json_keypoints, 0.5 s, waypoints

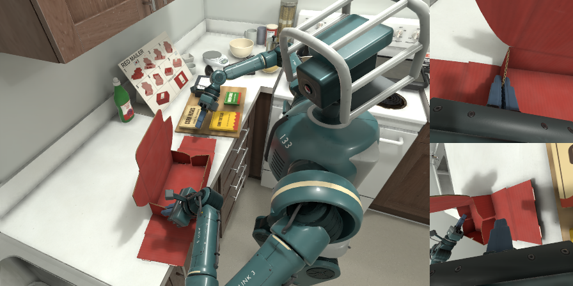R 449 -234 108, 25 68 -69, 4 -72 -70, 0. L 454 143 46, 75 -9 -65, -7 -100 6, 3. Base. Camera 170 554 788, 19 -70 -69, -97 -23 -3
{"right": {"points": [418.4, -315.9, 190.3, 448.4, -227.2, 114.6, 449.2, -241.6, 100.7]}, "left": {"points": [363.8, 153.4, 123.7, 453.6, 131.4, 46.3, 455.1, 154.3, 45.0]}, "base": [0.0, 0.0, 0.000]}

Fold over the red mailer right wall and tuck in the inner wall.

{"right": {"points": [435.4, -337.2, 153.1, 452.2, -246.7, 75.5, 453.0, -261.0, 61.5]}, "left": {"points": [362.3, 172.1, 109.3, 451.1, 136.4, 35.9, 452.8, 161.2, 30.3]}}
